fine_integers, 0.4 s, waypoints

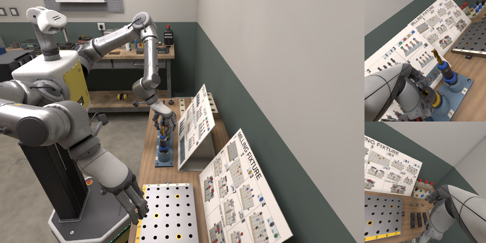R 413 -617 294, 0 0 -100, 81 -59 0, 104, tips 9 -10 133, 25 112 135, 7 113 135, -11 113 131. L 517 -90 126, -1 0 -100, -92 39 1, 50, tips 13 -18 134, 25 -84 136, 7 -84 136, -11 -82 132. Base. Camera 524 -953 735, 8 83 -55, 100 -10 0
41279,-61726,29443,-28008,-14222,16,10370,876,-998,13307,2488,11226,13491,651,11269,13534,-1136,11309,13134,51653,-9000,12617,17224,-26128,-70,4968,1322,-1804,13417,2452,-8403,13578,689,-8380,13552,-1123,-8169,13172,0,0,0

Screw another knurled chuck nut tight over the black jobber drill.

41247,-61854,29367,-27999,-14216,9,10370,877,-993,13308,2491,11221,13493,655,11266,13535,-1140,11305,13136,51619,-9121,12590,27187,-15736,-23,4855,1369,-1869,13378,2515,-8357,13581,687,-8352,13545,-1121,-8339,13166,-24,-10,-1
